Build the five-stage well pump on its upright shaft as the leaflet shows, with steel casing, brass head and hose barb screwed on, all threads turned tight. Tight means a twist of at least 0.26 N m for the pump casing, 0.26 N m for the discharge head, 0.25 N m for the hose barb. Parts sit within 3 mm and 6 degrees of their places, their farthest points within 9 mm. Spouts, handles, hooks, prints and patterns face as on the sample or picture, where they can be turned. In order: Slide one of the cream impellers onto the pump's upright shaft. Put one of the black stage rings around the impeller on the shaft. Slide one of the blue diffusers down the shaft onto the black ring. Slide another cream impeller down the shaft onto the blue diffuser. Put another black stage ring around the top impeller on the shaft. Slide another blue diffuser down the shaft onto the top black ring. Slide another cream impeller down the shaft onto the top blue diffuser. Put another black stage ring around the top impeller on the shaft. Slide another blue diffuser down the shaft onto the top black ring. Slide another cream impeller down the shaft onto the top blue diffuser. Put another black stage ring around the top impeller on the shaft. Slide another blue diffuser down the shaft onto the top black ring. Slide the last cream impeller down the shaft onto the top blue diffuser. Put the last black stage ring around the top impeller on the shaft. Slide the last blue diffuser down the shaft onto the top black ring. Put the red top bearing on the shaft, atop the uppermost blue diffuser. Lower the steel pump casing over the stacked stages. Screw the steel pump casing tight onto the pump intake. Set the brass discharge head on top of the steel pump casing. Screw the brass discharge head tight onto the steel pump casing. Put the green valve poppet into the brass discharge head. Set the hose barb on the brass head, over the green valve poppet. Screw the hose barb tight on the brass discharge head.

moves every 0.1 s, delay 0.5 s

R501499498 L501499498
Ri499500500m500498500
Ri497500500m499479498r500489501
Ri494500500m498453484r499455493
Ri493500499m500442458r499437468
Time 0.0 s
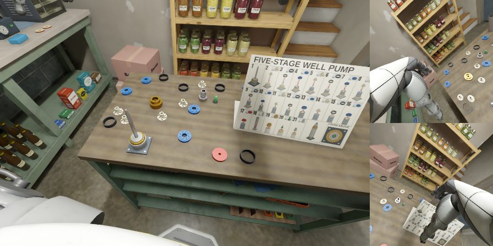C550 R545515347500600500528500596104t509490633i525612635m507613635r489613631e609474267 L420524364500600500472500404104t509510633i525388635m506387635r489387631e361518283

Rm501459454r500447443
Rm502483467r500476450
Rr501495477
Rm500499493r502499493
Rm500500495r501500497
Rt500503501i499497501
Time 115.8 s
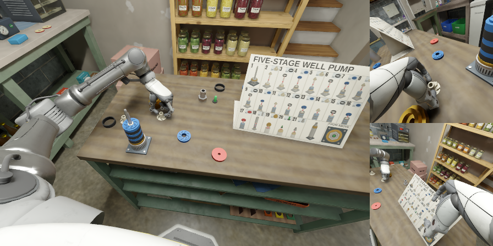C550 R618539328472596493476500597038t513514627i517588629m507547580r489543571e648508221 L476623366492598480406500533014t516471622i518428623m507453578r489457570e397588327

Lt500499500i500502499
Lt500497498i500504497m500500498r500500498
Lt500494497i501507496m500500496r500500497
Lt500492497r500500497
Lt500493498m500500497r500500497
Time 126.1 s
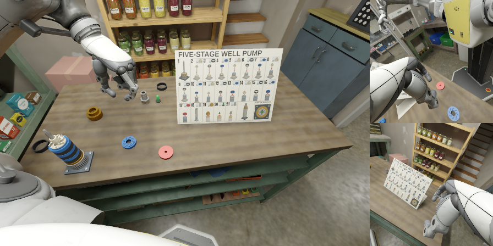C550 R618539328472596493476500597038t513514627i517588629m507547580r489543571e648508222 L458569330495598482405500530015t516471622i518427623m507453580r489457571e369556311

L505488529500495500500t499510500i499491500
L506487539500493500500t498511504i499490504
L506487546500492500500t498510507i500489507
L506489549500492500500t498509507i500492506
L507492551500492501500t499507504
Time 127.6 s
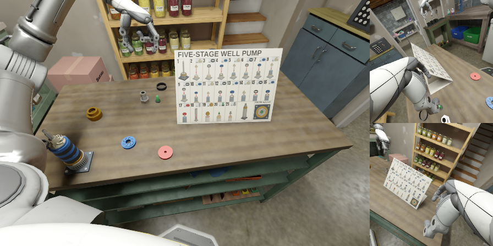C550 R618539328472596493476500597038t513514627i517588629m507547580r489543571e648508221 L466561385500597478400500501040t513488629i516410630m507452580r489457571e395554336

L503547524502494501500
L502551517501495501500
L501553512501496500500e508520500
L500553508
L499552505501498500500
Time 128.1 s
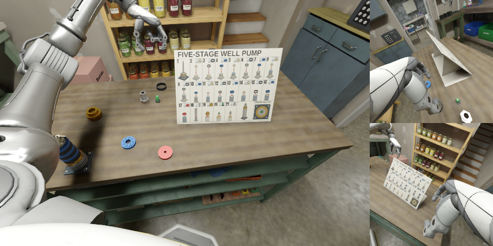C550 R618539328472596493476500597038t513514627i517588629m507547580r489543571e648508221 L469573409503597477401500488040t513488629i516410630m507452580r489457571e412554344

L500547502501497500500
L500539501
L499529500
L499521499
L500510499501499500500
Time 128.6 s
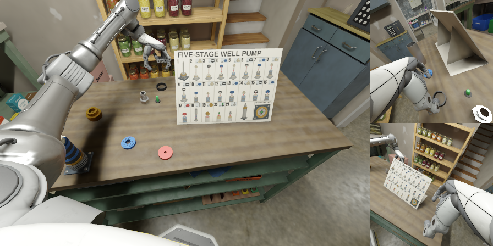C550 R618539328472596493476500597038t513514627i517588629m507547580r489543571e648508221 L470601417504597477402500481040t513488629i516410630m507452580r489457571e417564345

L500503498
hold
hold
hold
hold
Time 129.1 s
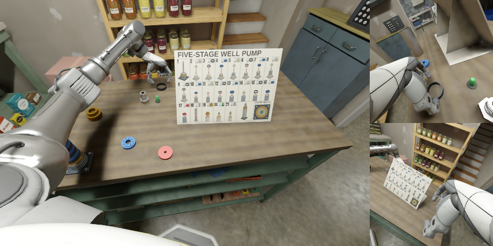C550 R618539328472596493476500597038t513514627i517588629m507547580r489543571e648508221 L471619418505597478402500479040t513488629i516410630m507452580r489457571e419574343

hold
L500498499
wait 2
L499499498
hold
L499502498
L500507498
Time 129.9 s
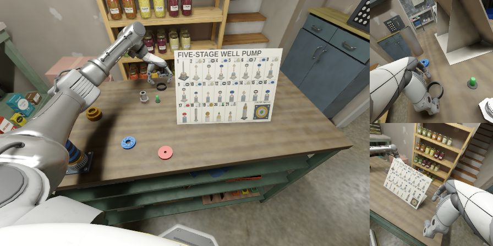C550 R618539328472596493476500597038t513514627i517588629m507547580r489543571e648508221 L471619418505598478402500478040t513488629i516410630m507452580r489457571e419574343

L500510498499500500500
L500511499
L500509499t501497497i500504497
L499506498t501496495i500505495
L499503498t501496495i500505495
L499502499t501497496i500504496
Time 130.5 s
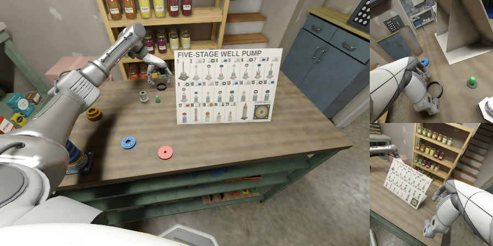C550 R618539328472596493476500597038t513514627i517588629m507547580r489543571e648508221 L471620418505598478402500478040t513488629i516410630m507452580r489457571e419575343

L500502499t501497498i500505498
L500501499i500505499
Lt499500503i500502500
Lt500495503i501504499m500500498r500500498
Lt500490501i501508498m500500496r500500497
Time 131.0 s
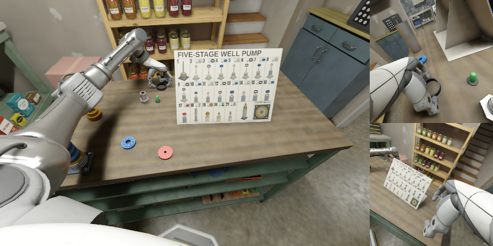C550 R618539328472596493476500597038t513514627i517588629m507547580r489543571e648508221 L471625417505597477402500478034t514484625i517415626m507452580r489457571e420577342

Lt500489500r500500497
Lt500488497i501510497m500500497r500500497
Lt501489496m500500497r500500497
Lt501489496m500500497r500500497
L499495498t500489497m500500497r500500497
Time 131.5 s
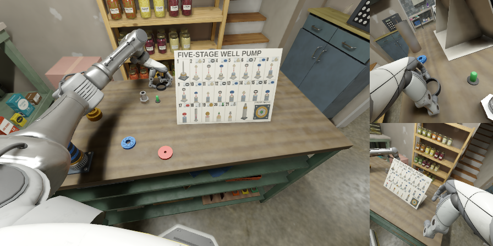C550 R618539328472596493476500597038t513514627i517588629m507547580r489543571e648508221 L471626418505597478402500478031t514483625i517419624m507452580r489457571e420577343

L499487498t500490498m500500497r500499497
L499475498t500490499m500500497r500499497
L498463498500501499500t500490499m500500497
L496453497t500490499m500500497r500499498
L493448495500501500500t500489498m500499498e492474504
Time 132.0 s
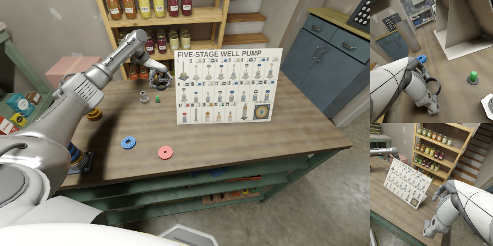C550 R618539328472596493476500597038t513514627i517588629m507547580r489543571e648508221 L471626418504597477402499478029t514481623i517419623m507452574r489457566e421577342

L488447493t500489498r500498499
L483448490500502500500t500489498m500499499
L477451487t500489498
L471455484499502500500t500489498
L466461480499503500500t500489498
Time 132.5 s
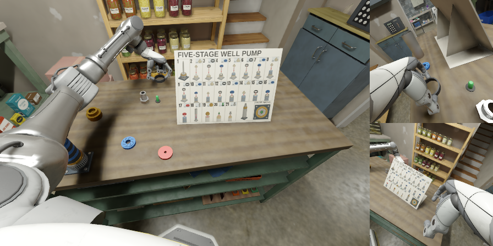C550 R618539328472596493476500597038t513514627i517588629m507547580r489543571e648508221 L470611417505597478402500479029t514482624i517420623m507452569r489455562e417572343

L462467477499503500500t500489498
L458475473499502501500t500489498
L456481471499502501500t500489498
L456486469499503500500t500489498
L456489467499503500500t500489498e465493473
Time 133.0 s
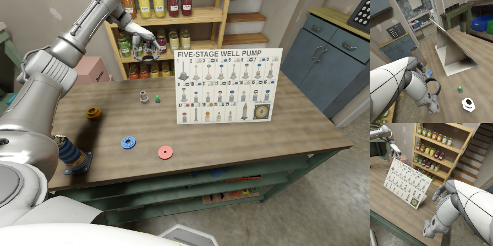C550 R618539328472596493476500597038t513514627i517588629m507547580r489543571e648508221 L460584412504598478402500482030t514482623i517420623m507451568r489453560e407559342

L458492464499502500500t500489498i501510498
L460493460499502500500t500489498
L464494457499503500500t500489498
L468495454499503500500t500490499
L473497451499503500500t500490499
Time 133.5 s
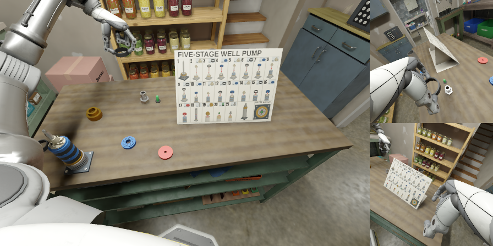C550 R618539328472596493476500597038t513514627i517588629m507547580r489543571e648508221 L438571398502598478401499486030t514482623i517420623m507451568r489453560e390555332

L478498448498503500500t500490499
L485498452t500489498e477469455
L491498460499502500500t500489498e485461460
L495499467t500489498e491466467
L497499470499501500500t500489498e492488474
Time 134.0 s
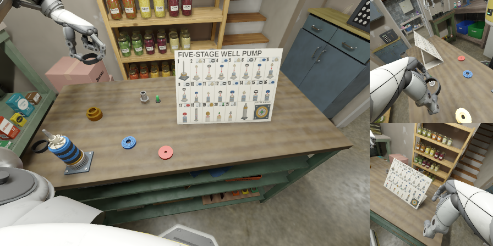C550 R618539328472596493476500597038t513514627i517588629m507547580r489543571e648508221 L418568377500598478400498491030t514481623i517419624m507451568r489453560e370550311

L498499464499502500500t500489498e488523478
L496499453499503500500t500489498e486542477
L495500446t500490498e487547474
L498501443499502500500t500490498e490545472
L500505444499503501500t500490498e494538473
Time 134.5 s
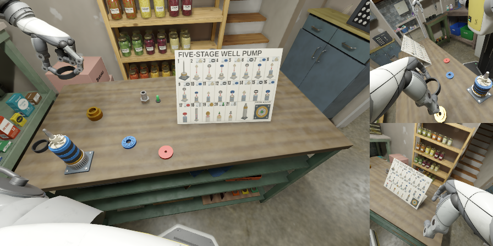C550 R618539328472596493476500597038t513514627i517588629m507547580r489543571e648508222 L411567355499598478400498495030t514481623i517419624m507451568r489453560e358532288

L502511446498504501500t500490499e495534470
L503521457498504500500t500490499e496519468
L502532472498503500500t500489499e496509469
L501536485499502500500t500489498e499509478
L500537494t500489498
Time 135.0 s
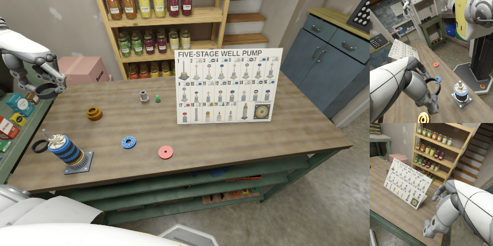C550 R618538328472596493476500597038t513514627i517588629m507547580r489543571e648508222 L410566330498598478400497498030t514481623i517419624m507451568r489453560e352552273

L500531499t500489498
L500522499t500489498
L500512499t500489498
Lt500489498
Lt500490498
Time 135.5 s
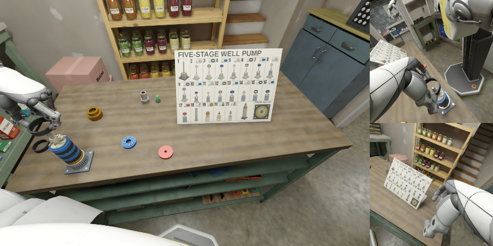C550 R618539329472596493476500597038t513514627i517588629m507547580r489543571e648508222 L410580312495597477400496504030t514481623i517419624m507451568r489453560e350564258

Lt499490498
Lt499490498
L500500499500500498500t499489498
L500500499500500496500t499489498
L499501499500500496500t499490498
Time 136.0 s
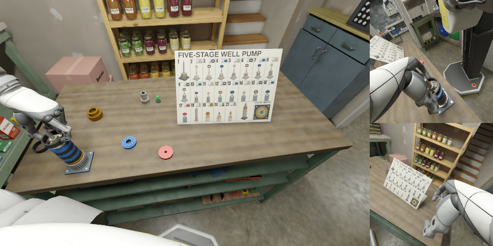C550 R618539329472596493476500597038t513514627i517588629m507547580r489543571e648508222 L410591311495597477400496504030t514481623i517419624m507451568r489453560e351570255

L500503499t499490498
L500504499t499490498
L500504499t499489498
L500504499t499489499
L500504499t499490499
L500504499t499490498
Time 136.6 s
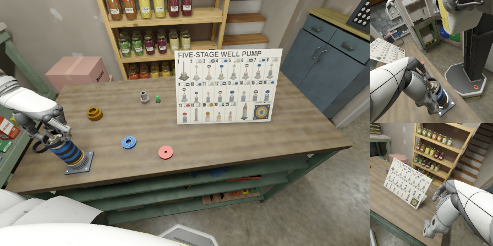C550 R618539329472596493476500597038t513514627i517588629m507547580r489543571e648508222 L410591311499597477400500504030t514481623i517419624m507451568r489453560e351572254

L500505498t499489498
Lt499489498
L500501499t499489498
Lt499489498
Lt499489498
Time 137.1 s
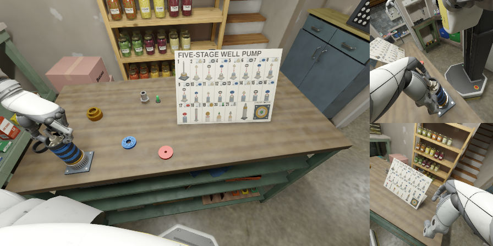C550 R618539329472596493476500597038t513514627i517588629m507547580r489543571e648508222 L410594312500597477400501504030t514482623i517419624m507451568r489453560e351573253

Lt499490498i501509498
Lt500495499i501504499
Lt500500501i500501500
Lt500500501i500499500
Lt500501501
Lt500501502i500499500
Lt500502503i500499501
Lt499505505i500494505m500500501r500501501
Lm500501506r500502505
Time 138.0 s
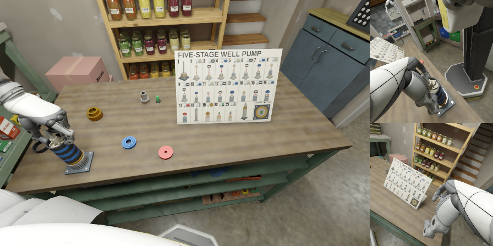C550 R618539329472596493476500597038t513514627i517588629m507547580r489543571e648508222 L410595312500597477400501504032t514483623i517418623m507451568r489453560e351574253

Lt500502501m500502508r500503507
Lt500499499m500502508r500502507
L500494499m500500506r500501505
L500486499t500499499i500501500m500500504r500500504
L500475499t500502502i500498503
L501465499i500498502m499500502
L502460498500498499500
